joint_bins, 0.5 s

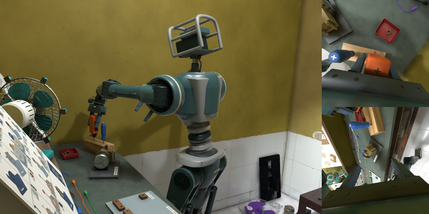R joints 102 42 -108 125 -85 32 -95, 368 12 1087, 7 71 -70, -6 -70 -71, 90. L joints 90 9 -104 45 -96 93 -51, 608 172 1009, -1 36 -93, 100 3 0, 52. Torso joints 482. Base. Camera -700 1182 1440, 61 -77 -19, -78 -62 3

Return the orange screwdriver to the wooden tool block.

128 128 128 128 128 128 128 210 130 128 128 129 129 130 128 162 128 128 128 128
